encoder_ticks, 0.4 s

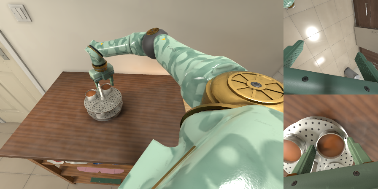R joints 88 41 -106 57 -108 85 3, 566 -379 120, -1 -1 -100, -20 -98 1, 66. L joints 135 24 -127 114 158 -113 108, 350 208 328, -19 48 -86, 4 88 48, 110. Torso joints 421. Base. Head -53 46. Camera 88 -65 609, 42 -56 -72, -80 -60 0
3047,2512,847,2697,820,3020,2078,66,3579,2317,598,3350,3850,762,3273,110,421,0,0,2048,1440,2568

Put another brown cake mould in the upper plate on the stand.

3140,2542,832,2755,806,3108,2064,66,3579,2317,598,3350,3850,762,3273,110,421,0,0,2048,1440,2568
